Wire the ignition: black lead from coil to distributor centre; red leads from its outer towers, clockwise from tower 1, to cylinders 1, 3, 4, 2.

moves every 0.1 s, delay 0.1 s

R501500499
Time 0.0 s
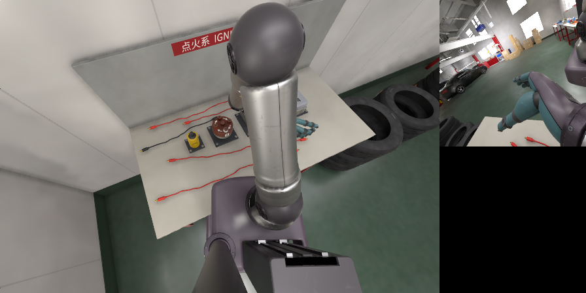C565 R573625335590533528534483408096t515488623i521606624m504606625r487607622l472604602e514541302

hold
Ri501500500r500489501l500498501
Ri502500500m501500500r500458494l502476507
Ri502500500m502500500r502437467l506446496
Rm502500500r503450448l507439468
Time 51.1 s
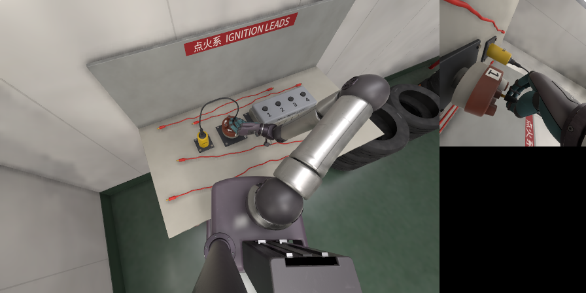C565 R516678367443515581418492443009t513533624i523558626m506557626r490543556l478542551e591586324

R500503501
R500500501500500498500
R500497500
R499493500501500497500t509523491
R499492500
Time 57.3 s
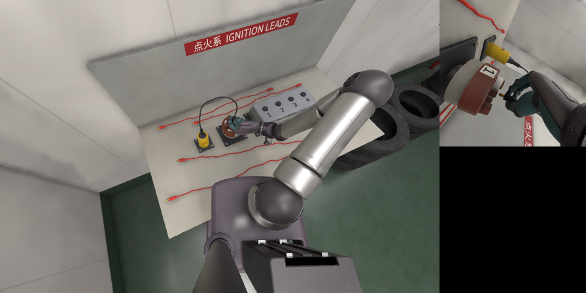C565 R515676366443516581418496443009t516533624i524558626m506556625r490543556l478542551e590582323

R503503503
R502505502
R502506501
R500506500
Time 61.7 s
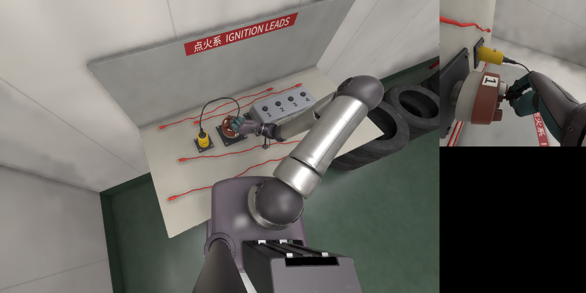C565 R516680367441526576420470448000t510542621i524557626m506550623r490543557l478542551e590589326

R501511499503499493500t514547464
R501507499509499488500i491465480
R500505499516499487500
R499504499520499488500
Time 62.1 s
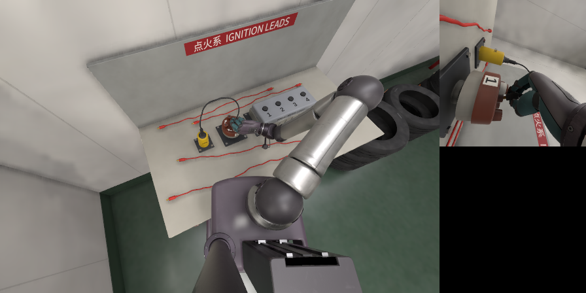C565 R516680367441525577419476446000t510542621i524557627m506549623r490543557l478542551e590587325

R499503500517500492500
R500502500
R500502501505500497500
R501502501i490465480
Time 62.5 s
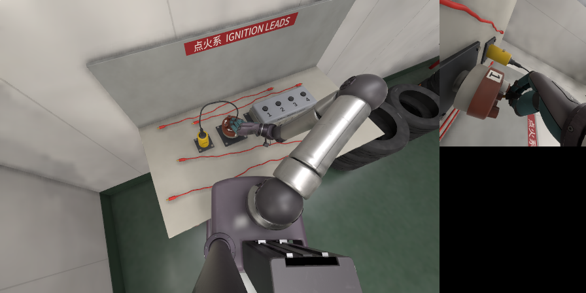C565 R516679367443516580418491443000t512542621i525557627m506548623r490543556l478542551e591587324

hold
hold
R500500500
R499498499500501500500
hold
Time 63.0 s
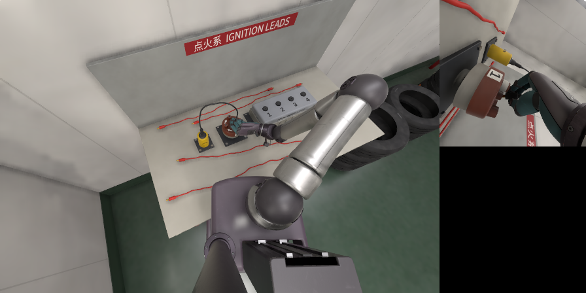C565 R516679367443516580418492443000t513542621i526557627m506548623r490543556l478542550e591586324

R499498499
hold
Rt510544470i490468484m498481487
Rt508539476i491472486m499484489r500500499
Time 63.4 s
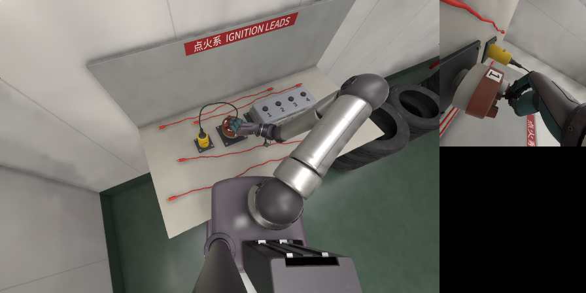C565 R515679366443516581418492444000t513542621i526556627m506548622r490543556l478542550e591586323

Rt508537479i492473487m499485490
hold
hold
Rt509542473i491470485m499482488
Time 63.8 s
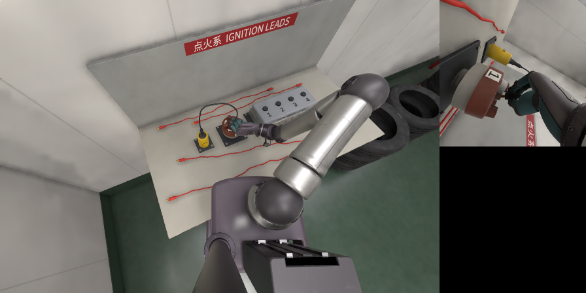C565 R515679366443516581418492444000t513541622i525557627m505548623r490543556l478542550e591586323

Rt509543471i491469484m499482487
Rt507530483i494479490m500491493r500499502l501499502
R499500499t503504498i498500498m501509500r500498506l501499503
Rt502485502i499511499m501520503r500498505l501497506
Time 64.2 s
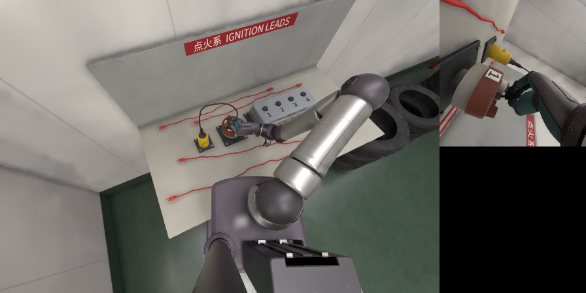C565 R515678366443516581418492444000t513542622i526557627m504548622r490543557l478541551e591586324

R499500499t502482502i499512499m502520503r500498507l501498507
Rt503481502i498511499m501513502r500499506
Rt501492501i499504500r500499504
R500500499502500499500t500499500i499500500m500501500l500500501
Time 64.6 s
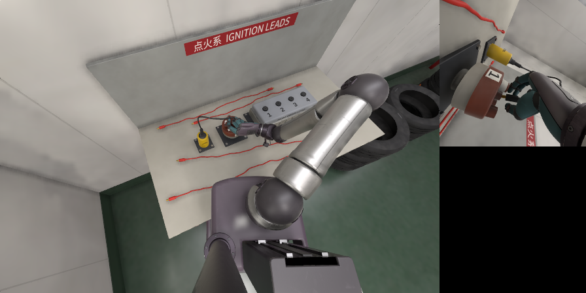C565 R515679366443516581418492444030t515524624i524569625m506569625r490540566l479539559e591586323

R500500500504500497500m500499500
R501500500505500496500
R501500500506500495500t500501500
hold
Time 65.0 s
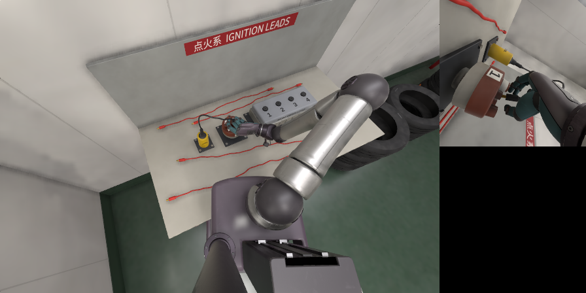C565 R515679366444515581418496443029t515525624i524569626m506568625r490540566l479539559e591585323

R500500500
hold
hold
hold
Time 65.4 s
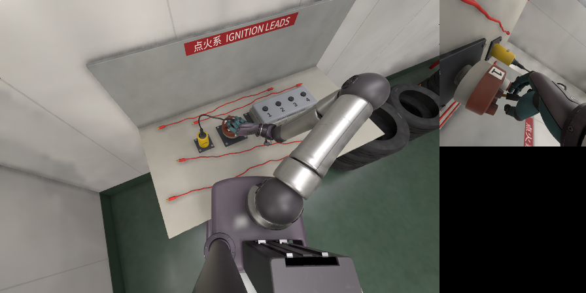C565 R515679367444514582418500443028t515525624i524569626m506568625r490540566l479539559e590585323

R500499499500499499500t500504500i500495500m500495500
R501499499
Rt500504500i500494500m500495500
Rt500504500i500494500m500495500
